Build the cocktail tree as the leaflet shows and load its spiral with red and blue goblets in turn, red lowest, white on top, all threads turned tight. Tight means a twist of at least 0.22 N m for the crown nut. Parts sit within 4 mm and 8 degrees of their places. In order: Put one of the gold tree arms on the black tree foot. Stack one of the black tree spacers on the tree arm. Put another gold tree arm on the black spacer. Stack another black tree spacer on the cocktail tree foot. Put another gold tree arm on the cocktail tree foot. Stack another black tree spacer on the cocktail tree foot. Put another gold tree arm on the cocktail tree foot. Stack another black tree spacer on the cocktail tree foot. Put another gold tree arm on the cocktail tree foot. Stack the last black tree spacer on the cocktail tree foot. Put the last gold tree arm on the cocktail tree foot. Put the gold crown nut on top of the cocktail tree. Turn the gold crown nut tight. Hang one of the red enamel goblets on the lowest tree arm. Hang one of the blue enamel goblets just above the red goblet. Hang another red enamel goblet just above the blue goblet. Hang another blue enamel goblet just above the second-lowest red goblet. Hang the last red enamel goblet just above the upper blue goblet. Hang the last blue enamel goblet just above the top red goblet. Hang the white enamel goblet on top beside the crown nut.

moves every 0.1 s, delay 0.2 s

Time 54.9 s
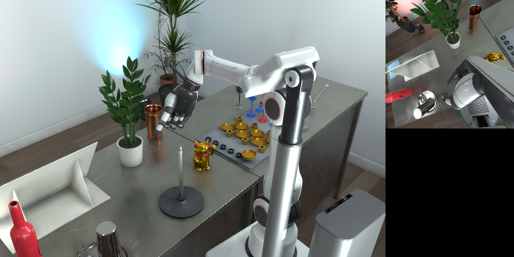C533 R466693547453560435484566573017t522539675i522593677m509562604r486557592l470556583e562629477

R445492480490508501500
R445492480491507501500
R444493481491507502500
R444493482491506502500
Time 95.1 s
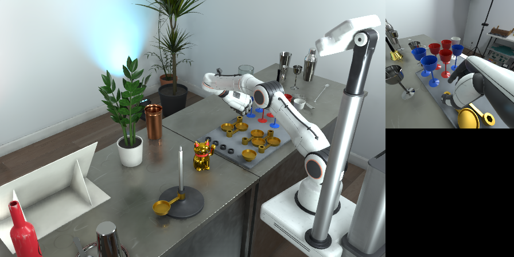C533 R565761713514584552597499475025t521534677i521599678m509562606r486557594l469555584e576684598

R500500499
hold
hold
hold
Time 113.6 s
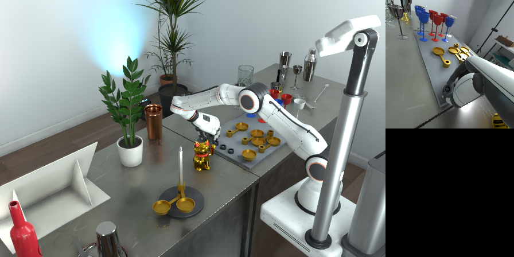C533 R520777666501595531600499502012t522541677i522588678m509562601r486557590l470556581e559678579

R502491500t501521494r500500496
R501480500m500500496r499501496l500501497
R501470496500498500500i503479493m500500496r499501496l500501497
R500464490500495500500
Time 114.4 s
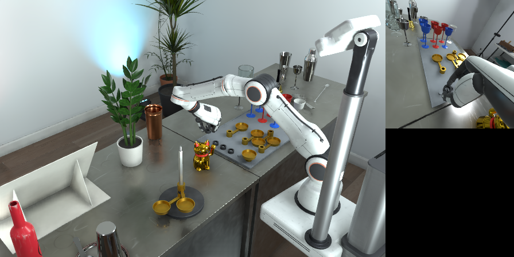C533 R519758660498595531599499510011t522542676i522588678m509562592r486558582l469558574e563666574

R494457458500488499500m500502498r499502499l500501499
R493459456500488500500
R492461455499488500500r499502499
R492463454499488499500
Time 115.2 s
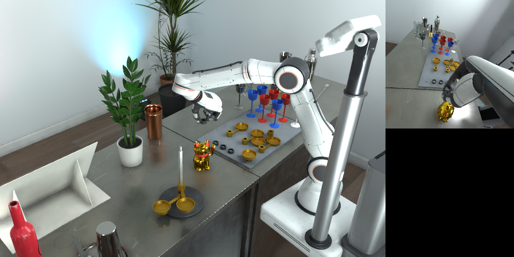C533 R511724623487595529589498546013t522542676i522588678m510564589r485561580l469560572e582639546

R487472450499489499500
R486473449500489499500
R485475448500490500500
R484477447499492500500
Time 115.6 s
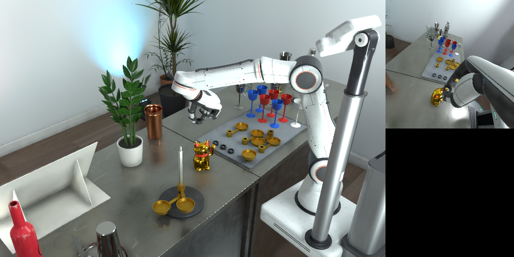C533 R506711601483595526579498561013t522542676i522588678m510564589r485561580l469560572e591634537

R483480447499495500500
R482482446
R482487447
R482493450
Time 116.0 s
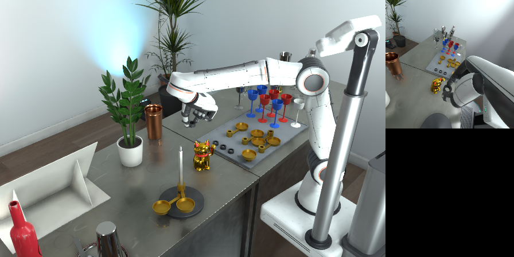C533 R498702577480595525573497568013t522542676i522588678m510564589r485561580l469560572e593633531

R484501457
R487508466
R492514478t500521494
R496515489
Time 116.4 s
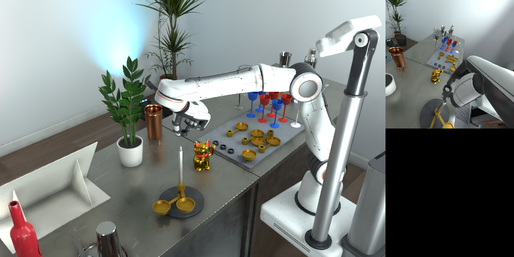C533 R491700557480595525573497568013t522542676i522588678m510564589r485561580l469560572e586636526

R499510496
hold
hold
hold
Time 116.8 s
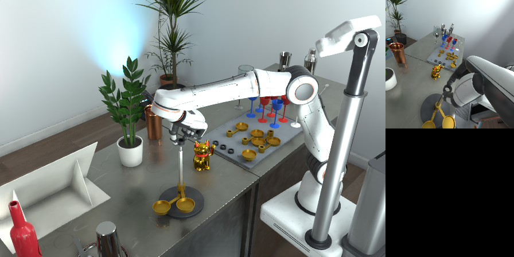C533 R489705552480595524573498568013t521542676i522588678m510564589r485561580l469560572e582638524

R501501501
R501503501499500500500
R500504500
R500505500499500501500
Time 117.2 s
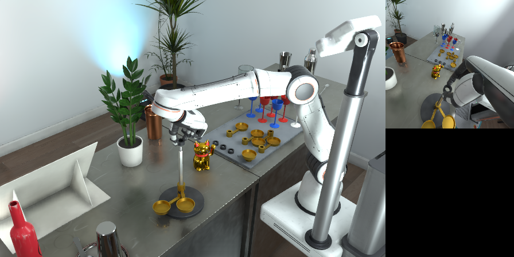C533 R489706552480595523573498568013t521542676i522588678m510564589r485561580l469560572e582638524

R501505500
R502504500
R502504500
R501505500
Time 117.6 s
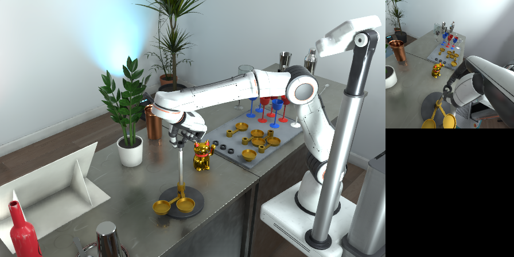C533 R488708552480595522573499568013t521542676i522588678m510564589r485561580l469560572e582638524

R501505500
R502505500
R502505500
R501504501
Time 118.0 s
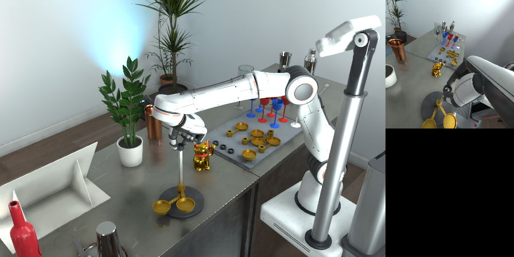C533 R488710552480595522573499568013t521542676i522588678m510564589r485561580l469560572e582638524

R501504501
R502505500
R502505500
R501504500
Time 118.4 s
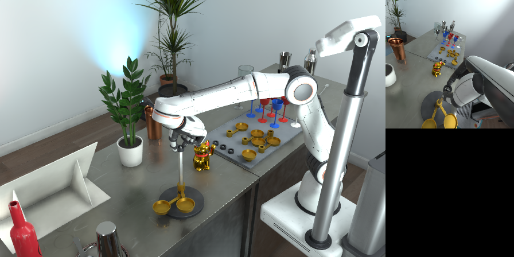C533 R488713552480595522573499569013t521542676i522588678m510564589r485561580l469560572e582638524

R501504500
R501503500
hold
hold
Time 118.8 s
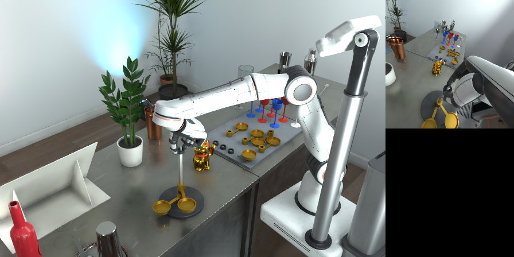C533 R488715552480595522573499569012t521542676i522588678m510564589r485561580l469560572e581638524

R502505500501500501500
R502511500502500502500
R502513499503500503500
R503513499504500504500
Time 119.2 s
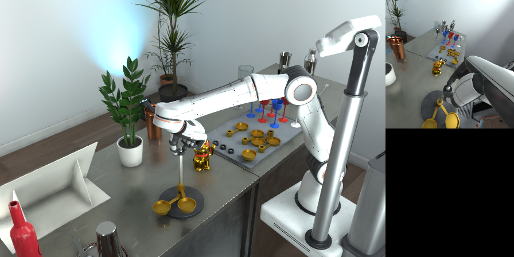C533 R488717552479595523573499568013t521542676i522588678m510564589r485561580l469560572e581638524

R503517499505500504500
R503524500504500504500
R502531500
R502534500
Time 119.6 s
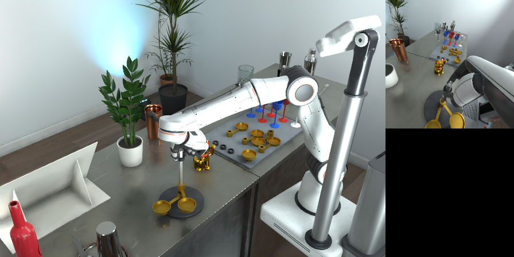C533 R488726552473591530573499568013t521542676i522588678m510564589r485561580l469560572e581638522

R502534500
R502532501
R503528501t503520494
R502524501
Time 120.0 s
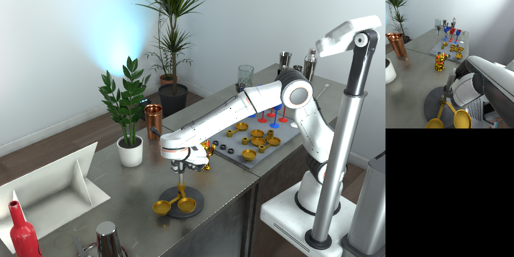C533 R488740552473591531573499568013t521542676i522588678m510564589r485561580l469560572e578640522

R502520500
R502517500
R502511501
R502508501t501516496i503485495
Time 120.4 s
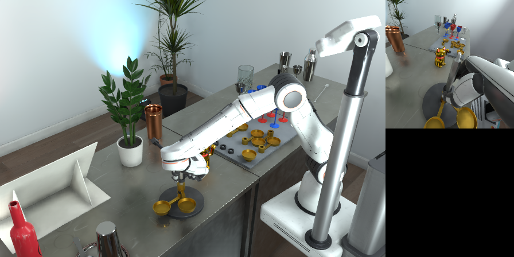C533 R488751552472591530573499568013t522542676i522588678m510564589r485561580l469560572e573643521

Rt500505499i501495499
Rt500499500i500501500
Rt500499500i499502500
R501500500t500499500i499502500
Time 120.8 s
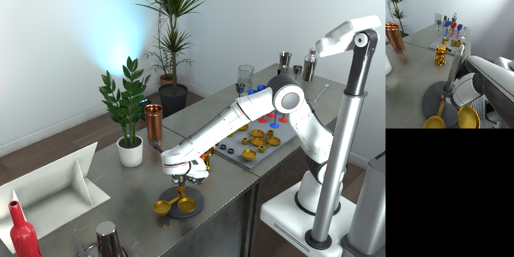C533 R488754552472591530573499569014t522541677i522588678m510564589r485561580l469560572e572644521

R501500500t500499500i500502500
Rt500495500i500507500m500499502r500499502l500499502
Rt500493500i500508500m500500503r500500505l500500504
Rt499495500m500498510r500498505l501498505
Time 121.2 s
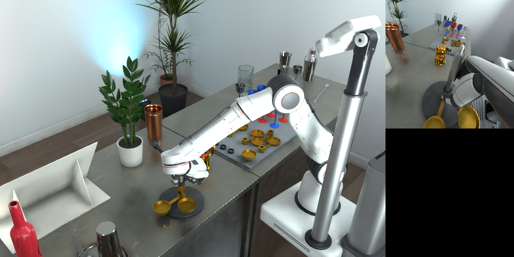C533 R488754552473591530573499569018t522539677i522591678m510564589r485561580l469560572e572644521

Rt499499500m499500508r500498509l502497508
Rm499500509l501498505
Rm499501505r500499507l500500504
Rm500500503r500500503l500500502
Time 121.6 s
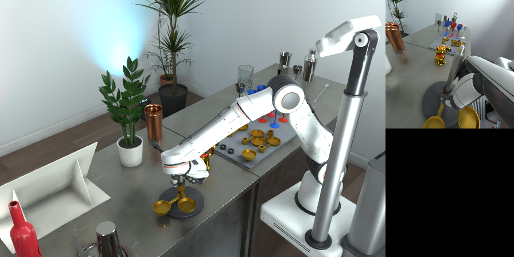C533 R488754552473591530573499569026t521533677i522599678m509563598r486558588l469556580e572644521

Rm500500503r500500502l501500502
Rr500499501
R501497500l501499501
R501488499500499500500m500499502
R501476497500498500500l500499501
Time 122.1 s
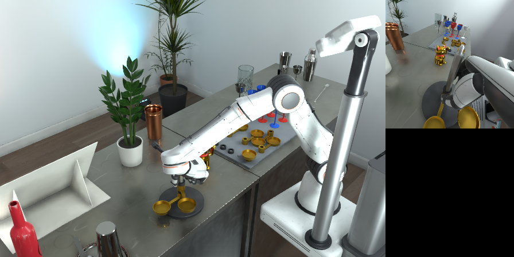C533 R488754552473591530573499569026t521534677i522599678m509563604r486557593l470557583e572644521

R502465496500497500500
R502457496500496500500
R505449496501495500500
R508443497501495501500
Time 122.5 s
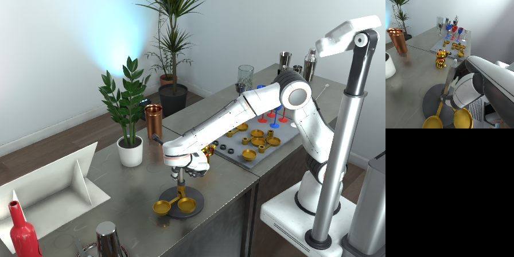C533 R489739550471591529569499572025t521534677i522599678m509562605r486557594l469555584e579639521

R511440499500494501500
R515441502500494500500
R520442505501493500500
R524444509501493500500
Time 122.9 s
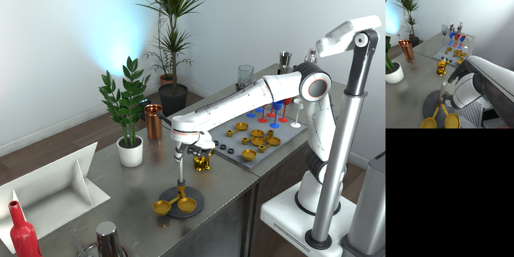C533 R493714550468591526563500578025t521534677i522599678m509562605r486557594l469555584e595633524

R529447514501493500500
R533452520501493500500
R537457525501492501500
R540463530501492500500
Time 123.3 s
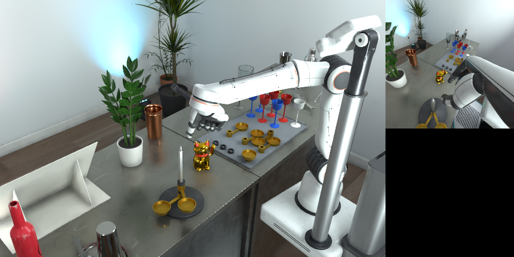C533 R504694554465591523554500584025t521534677i522599678m509562605r486557594l469555584e610630527

R542470535501492500500
R542476540501492500500
R543483545501492500500
R542489546501492500500
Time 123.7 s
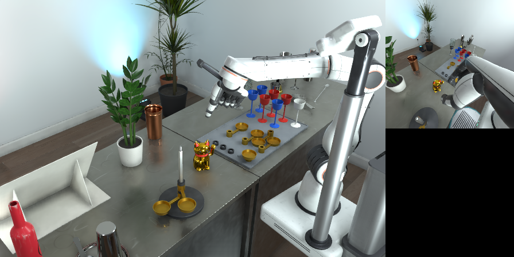C533 R520679567461590518542500591025t521534677i522599678m509562605r486557594l469555584e635630530

R537495544501493501500
R532500541501494501500
R528503540502494500500
R525506539502494500500
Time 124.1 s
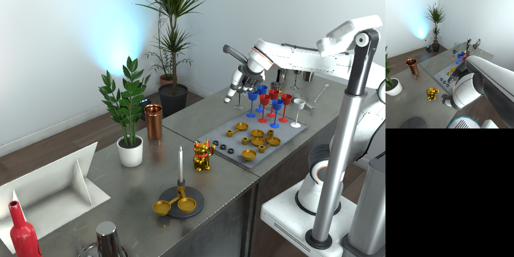C533 R539675588458590511529501596025t521534677i522599678m509562605r486557594l469555584e657638517

R524508538502495501500
R523510538502495501500
R522513539501495501500
R520516540501495501500
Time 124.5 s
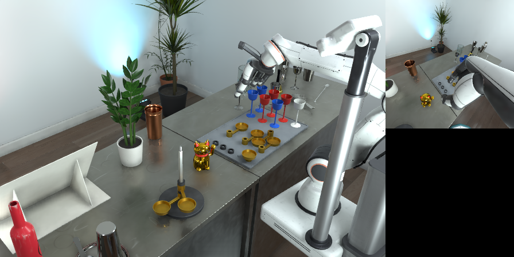C533 R547678602457590508520501598025t521534677i522599678m509562605r486557594l469555584e655640505

R520520543502495501500
R521524545502494501500
R520529545502494501500
R519532545502494501500
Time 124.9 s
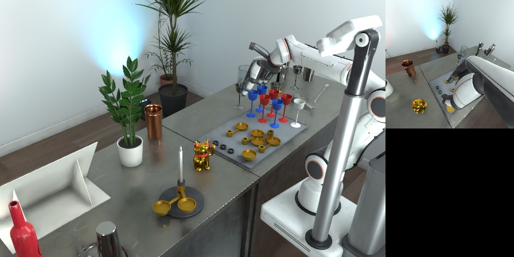C533 R556686619456590503509501600025t521534677i522599678m509562605r486557594l469555584e642638496

R517536543502494501500
R515540541501494501500
R512544538501495501500
R511547535502495501500
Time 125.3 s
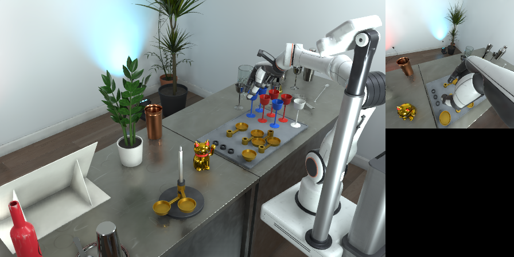C533 R563702639455589497496501600025t521534677i522599678m509562605r486557594l469555584e625631510

R509550531502495501500
R508554528501495501500
R506557524501495501500
R504558519501495501500
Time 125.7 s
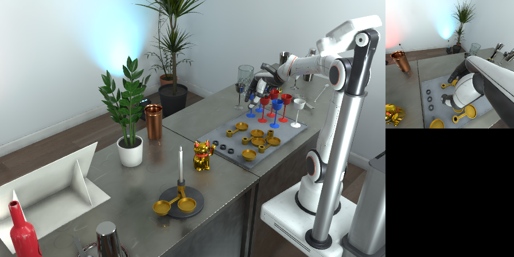C533 R566723653455589492485501599025t521534677i522599678m509562605r486557594l469555584e619629532

R504558514501495500500
R503557511501496500500
R502551507501497501500
R502543504501498501500
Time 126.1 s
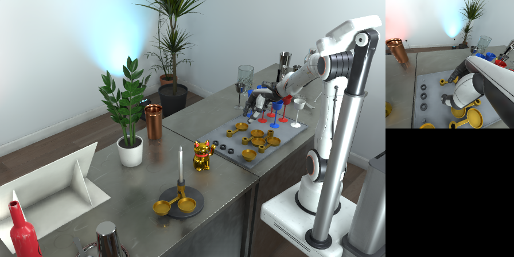C533 R567745659455589488476501597025t521534677i522599678m509562605r486557594l469555584e617631549

R501533501501499500500
R501524500501499500500
R501513499
hold
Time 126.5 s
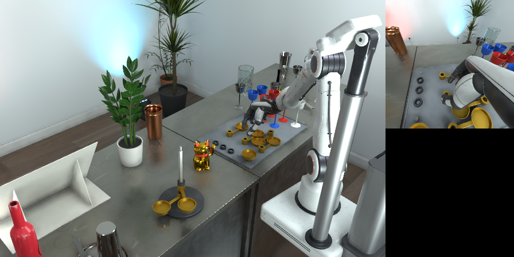C533 R567762661455588486472501596025t521534677i522599678m509562605r486557594l469555584e616636564

hold
hold
R500500499
R500501499
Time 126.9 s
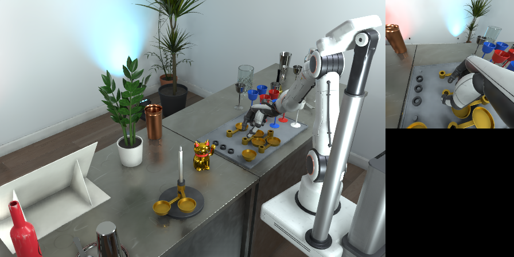C533 R567764661455588487472500596025t521534677i522599678m509562605r486557594l469555584e616638566

R500505498
R499511498
R499515498
R500515498
R500514498
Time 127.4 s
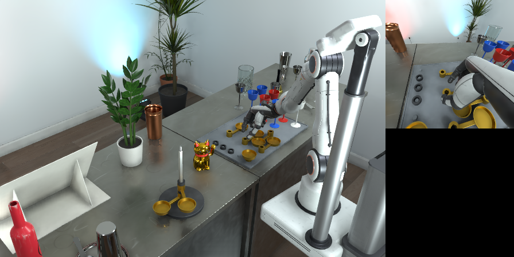C533 R567767661455588487472500596025t521534677i522599678m509562605r486557594l469555584e616638568

R500512499t500503500i500497500
R500510499t500505500i500494500
R501507499t500505500
R501503499t500505500i500494500
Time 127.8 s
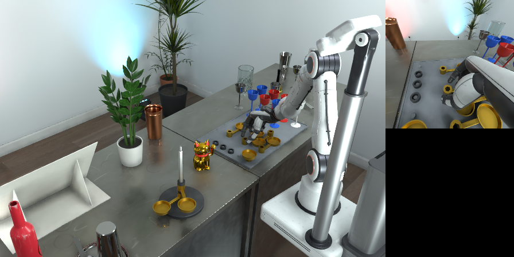C533 R567774660455588487472500596023t521535677i522598678m509562605r486557594l469555584e616641573

Rt500504500i500494500
Rt500504500i500494500
Rt500504500i500494500
Rt500503499i500495499
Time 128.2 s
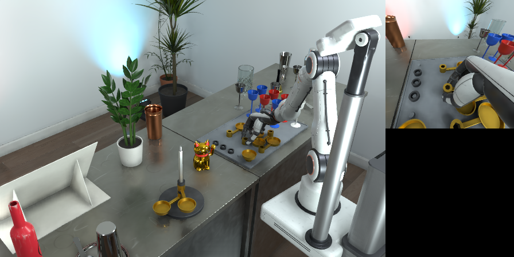C533 R567776661455588487472500596014t522541677i522591678m509562605r486557594l469555584e616642574

Rt501513496i502486495m500500497r500501497l501501498
Rt502523492i504476491m500500495r500500496l501501496
Rt502528491i504474490r500500496
R500498499m500500495r500500496l501501496
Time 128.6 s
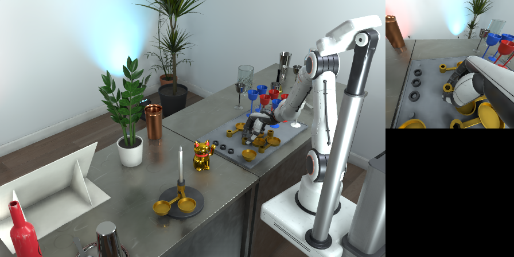C533 R567776660455588487472500596011t521542677i522588678m509562605r486557593l469556584e616642574

R500491499m500500496r500500496l501501497
R500482499m500500496r500501496l501501497
R500471499m500500496r500501496l500501497
R499462499m500500496r500501496l500501497
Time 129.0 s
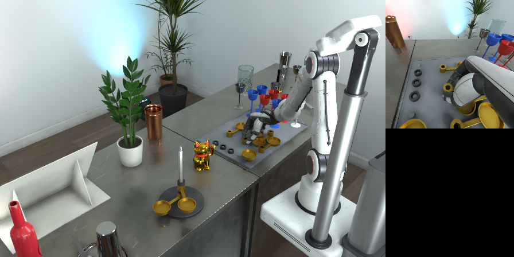C533 R567774660455588487472500596010t521543676i522587678m509562598r486557587l470557578e616640571

R497452496m500500496r500501496l500501497
R496446493m500500496r500501497l500501497
R493442490
R490441487m500501497r499502498l500501498
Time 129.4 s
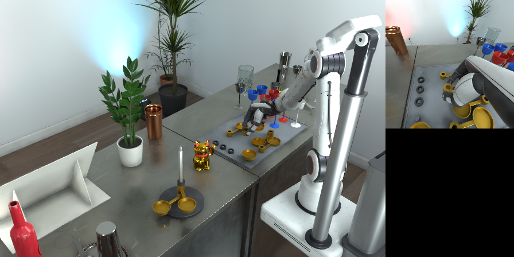C533 R566759660455588487473500596010t521543676i522587678m509562594r486558583l469558575e616635562

R488442482500501500500
R486446478500504500500
R485453475499506500500t503527492m500501499r500502499
R484459475499507500500
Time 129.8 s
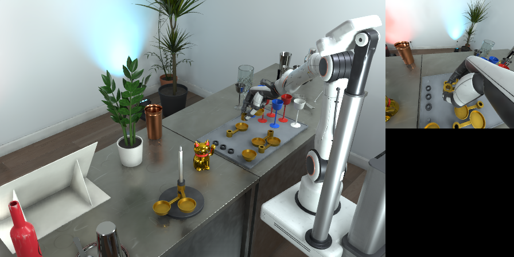C533 R562734654455588489474499597011t521543676i522587678m509563590r486560580l469560572e618630541

R484466476499507500500
R484471477500507500500
R485476477500506499500
R486479477499506499500
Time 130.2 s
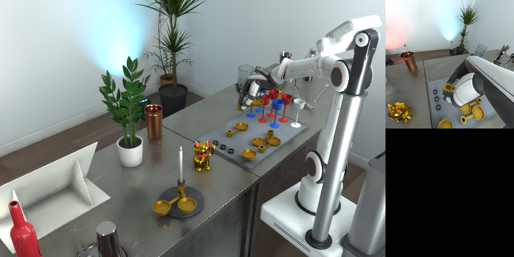C533 R556717643453588494485499599011t521543676i522587678m509564589r486561579l469560572e622629522

R485481479499506500500
R485483479499506500500
R485485477499506500500
R485486477500506500500
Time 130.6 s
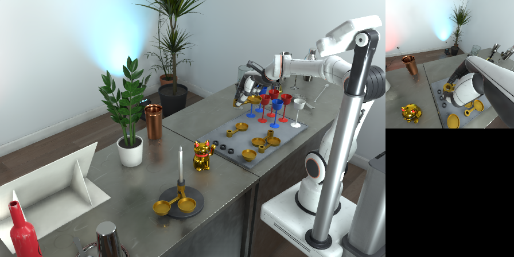C533 R549707634453588499496499600011t521543676i522587678m509564589r486561579l469560572e628631511

R484487476500507499500
R482488474499507499500
R479488471499508500500
R478489468499510499500
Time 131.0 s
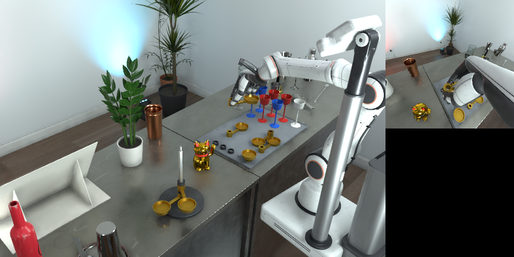C533 R543701624453588504507499600011t521543676i522587678m509564589r486561579l469560572e636633507

R475490464499511499500
R473491462499511500500
R472494461499511499500
R471496459499511499500
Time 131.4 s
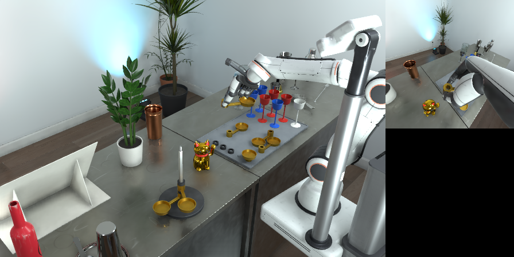C533 R533696611454588512523499597011t521543676i522587678m509564589r486561579l469560572e644634512

R469499457499512499500
R466501453498513499500
R463504449498514499500
R462508449498514499500
